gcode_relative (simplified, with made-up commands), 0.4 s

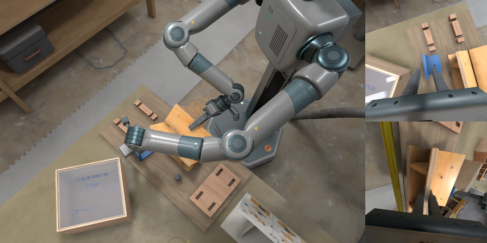R 511 122 89, 73 2 -68, 65 27 71, 11. L 790 138 123, 7 -24 -97, -96 -29 0, 38. Base. Camera 772 588 1254, -18 -39 -90, -93 38 2

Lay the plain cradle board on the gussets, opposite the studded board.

T1 G91 G1 X-0.3 Y-0.1 Z0.8 A0.0 B0.0 C0.0 S0.2
T2 G91 G1 X3.2 Y-10.5 Z-40.2 A-0.3 B-0.3 C0.0 S24.5
